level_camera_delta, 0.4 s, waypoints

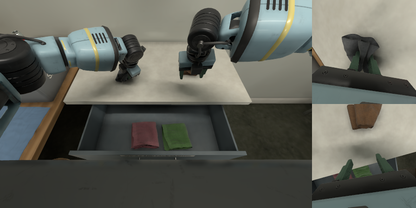R 147 352 362, 13 96 25, 99 -13 -4, 69. L -149 444 465, -29 90 33, 58 44 -68, 24. Base. Head 0 58. Camera 1247, 0 85 53, 100 0 0

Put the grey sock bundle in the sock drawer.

R500500500 L497503502505500504485 B500500500 E500500
